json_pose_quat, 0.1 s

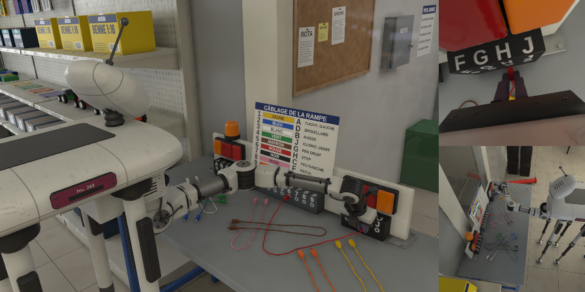R 845 -385 47, 50 1 -87, -2 -100 -2, 12. Base. Camera -255 -865 800, 63 69 -35, 72 -69 -6
{"arm": {"position": [0.845, -0.385, 0.047], "rotation": [0.007, -0.966, 0.013, -0.257], "gripper": 0.012}, "base": [0.000, 0.000, 0.000]}

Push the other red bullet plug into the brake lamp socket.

{"arm": {"position": [0.857, -0.385, 0.046], "rotation": [0.006, -0.965, 0.013, -0.262], "gripper": 0.000}}
